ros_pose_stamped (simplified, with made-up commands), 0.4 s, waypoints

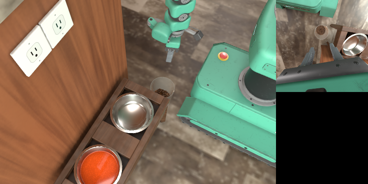R 382 137 384, 1 8 -100, -37 93 7, 52. Camera 193 707 1219, 23 -39 -89, -88 -48 -1
pose: {position: {x: 0.3822, y: 0.1368, z: 0.3844}, orientation: {x: -0.185, y: 0.982, z: 0.040, w: 0.015}}
gripper: {position: 0.0516}

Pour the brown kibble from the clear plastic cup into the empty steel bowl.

pose: {position: {x: 0.3831, y: 0.1280, z: 0.3745}, orientation: {x: -0.328, y: 0.941, z: 0.073, w: 0.032}}
